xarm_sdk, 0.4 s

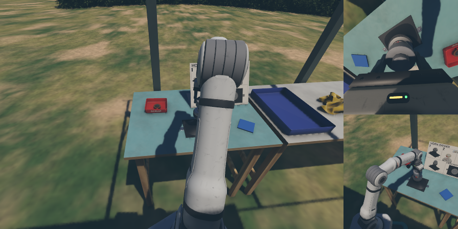R 503 -356 191, -1 0 -100, 74 67 -1, 73. Camera -1 109 668, 67 -37 -65, -48 -88 0
arm.set_servo_cartesian([503.1, -356.3, 190.5, -179.7, -0.2, 132.2])
arm.set_gripper_position(564)

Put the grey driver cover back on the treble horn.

arm.set_servo_cartesian([502.9, -356.7, 186.4, -179.6, 0.0, 132.2])
arm.set_gripper_position(487)
